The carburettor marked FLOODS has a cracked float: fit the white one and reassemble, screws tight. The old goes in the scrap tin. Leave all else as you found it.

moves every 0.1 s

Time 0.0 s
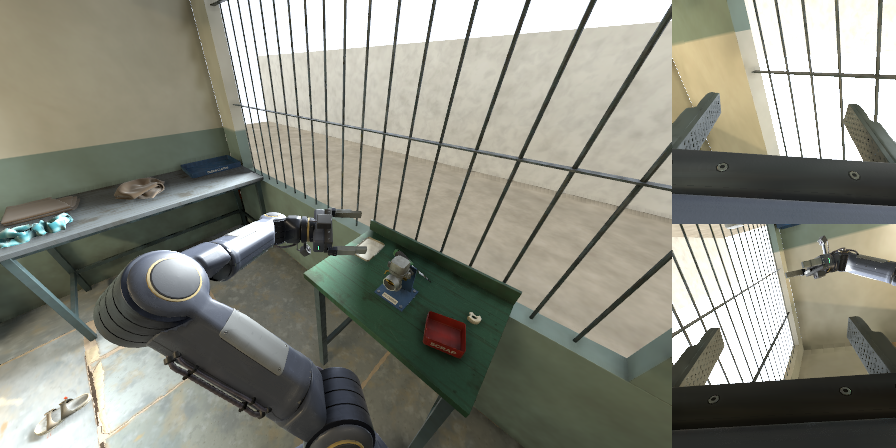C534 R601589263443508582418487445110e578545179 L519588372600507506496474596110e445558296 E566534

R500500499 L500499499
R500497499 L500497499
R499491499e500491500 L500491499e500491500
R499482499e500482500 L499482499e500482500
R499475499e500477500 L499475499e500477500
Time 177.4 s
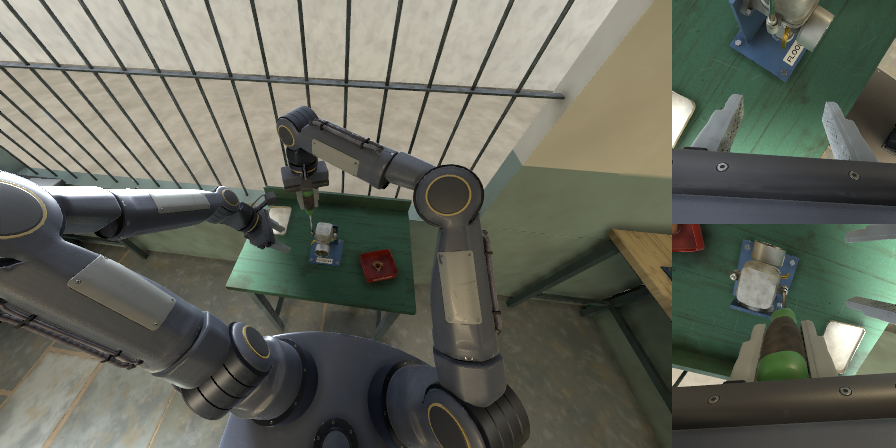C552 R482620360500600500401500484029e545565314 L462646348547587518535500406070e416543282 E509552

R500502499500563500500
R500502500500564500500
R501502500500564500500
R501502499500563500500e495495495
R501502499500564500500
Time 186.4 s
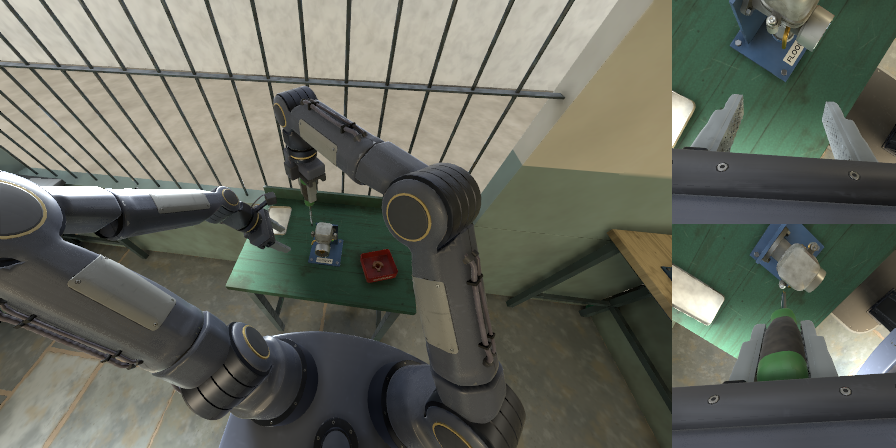C552 R483610361500600500568500426029e531553298 L462646348547587518535500406070e416543282 E509552

R507491498500441500500
R509494497501441500500
R510496497500440500500
R510497497500440500500
R511498497500440500500
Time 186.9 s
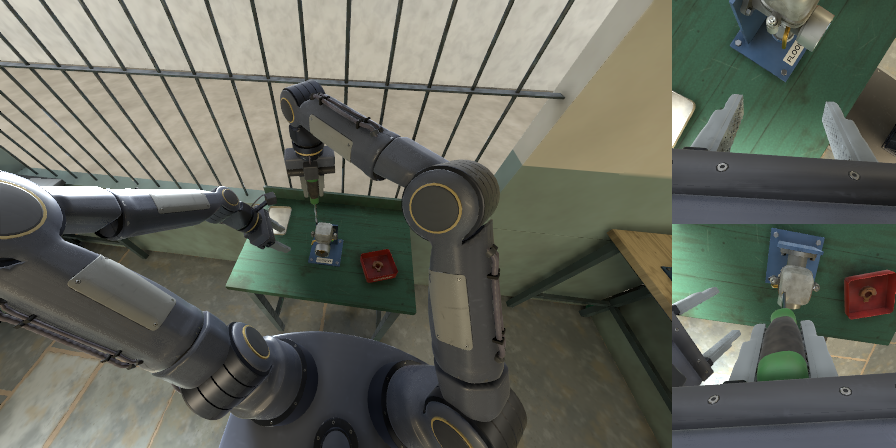C552 R487608360500600500597500523029e537552300 L462646348547587518535500406070e416543282 E509552

R512499497500440500500
R512499497500441500500
R512499497500440500500
R512499497500439500500e519503507
R511499497500441500500
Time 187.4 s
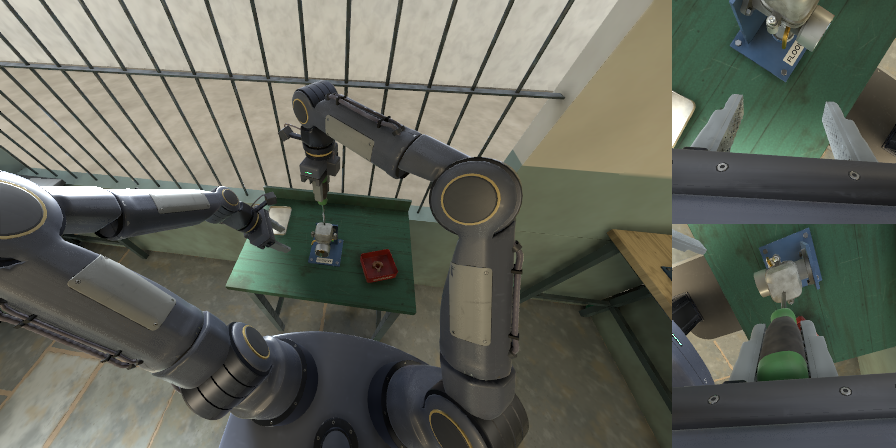C552 R492608359500600500528500596029e546552302 L462646348547587518535500406070e416543282 E509552

R511499497500441500500
R511499497500440500500
R511500497500439500500
R512500497500440500500
R511501497500440500500
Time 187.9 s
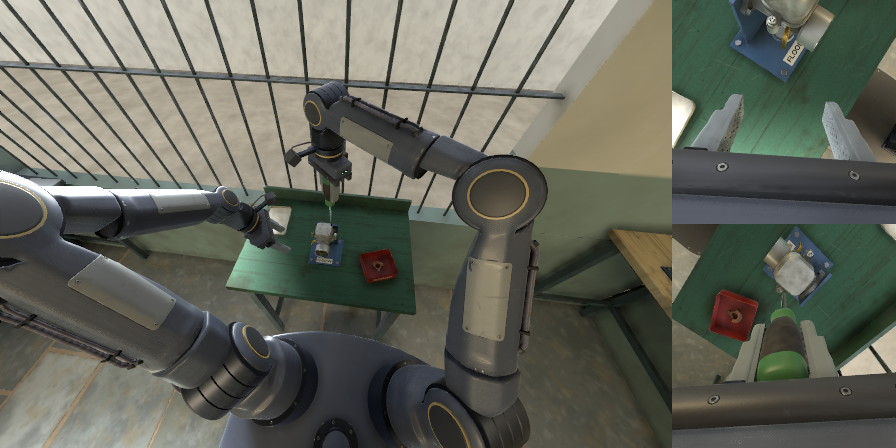C552 R498608358500600500430500572029e554553305 L462646348547587518535500406070e415543282 E509552

R510503497500441500500
R508507497500441500500
R506510498500440501500
R504514498500439501500
R503516499500444500500e511514511
